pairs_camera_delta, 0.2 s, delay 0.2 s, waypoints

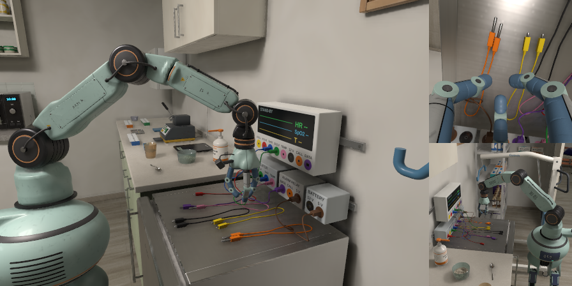R 89 157 822, 1 97 24, -7 -24 97, 26, tips 0 -21 147, 19 11 146, -18 10 147. Base. Camera 483, 0 -97 -24

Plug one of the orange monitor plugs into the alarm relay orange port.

position x=-11 y=+38 z=-27 rotation rx=-2.3 ry=-28.1 rz=+7.9 grip=+1 thumb thumb_x=+0 thumb_y=+0 thumb_z=+0 index index_x=+1 index_y=+0 index_z=+1 middle middle_x=+0 middle_y=+0 middle_z=+0 | base forward=+0 left=+0 turn_left=+0.0
